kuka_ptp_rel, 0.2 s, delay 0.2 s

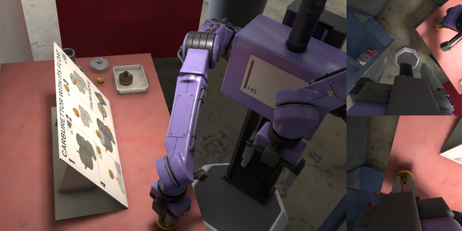R joints 122 -14 21 54 12 -80 59, 610 -24 45, 0 0 -100, -15 -99 0, 16. L joints 164 11 28 93 10 -93 57, 471 135 247, 0 0 -100, 0 -100 0, 94. Torso joints 673. Base. Camera 1045 214 947, -59 -36 -72, -60 80 10

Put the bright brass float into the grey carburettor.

R: PTP_REL {A1 1.76, A2 0.60, A3 0.23, A4 1.68, A5 0.26, A6 -0.13, A7 0.13}
R: GRIP(8.8)
L: PTP_REL {A1 0.07, A2 0.04, A3 -0.01, A4 0.09, A5 -0.02, A6 0.04, A7 -0.01}
